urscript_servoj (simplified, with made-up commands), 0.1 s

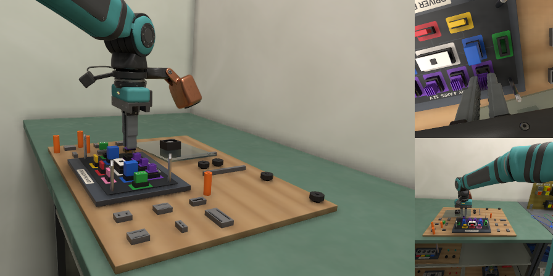R joints -53 2 108 0 70 35, 424 475 67, 0 0 -100, -31 95 0, 11. Camera 411 -262 256, 24 94 -23, 97 -23 5
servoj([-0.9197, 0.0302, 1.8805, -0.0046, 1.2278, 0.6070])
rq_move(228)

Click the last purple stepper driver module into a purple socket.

servoj([-0.9178, 0.0333, 1.8835, -0.0046, 1.2220, 0.6049])
rq_move(254)
